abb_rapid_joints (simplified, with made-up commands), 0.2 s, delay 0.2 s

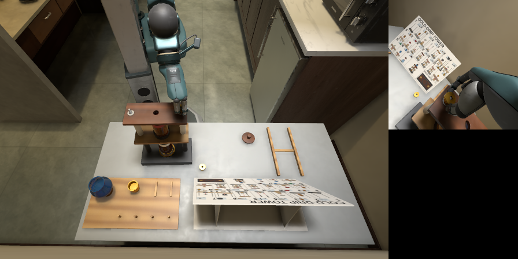R joints 95 5 125 13 0, 36 -476 326, 0 0 -100, -8 -100 0, 10, tips 7 29 124, 22 64 125, 7 45 69. Torso joints 637. Base. Camera -9 -842 787, 12 52 -85, 97 -24 -1
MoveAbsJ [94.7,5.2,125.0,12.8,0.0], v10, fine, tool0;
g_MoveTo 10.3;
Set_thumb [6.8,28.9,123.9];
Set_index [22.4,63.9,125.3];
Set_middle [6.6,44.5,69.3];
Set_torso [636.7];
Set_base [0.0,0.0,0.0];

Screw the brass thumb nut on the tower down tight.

MoveAbsJ [94.7,5.1,125.0,12.9,0.0], v10, fine, tool0;
g_MoveTo 10.7;
Set_thumb [17.4,27.1,124.2];
Set_index [14.6,66.3,125.0];
Set_middle [6.5,44.5,68.9];
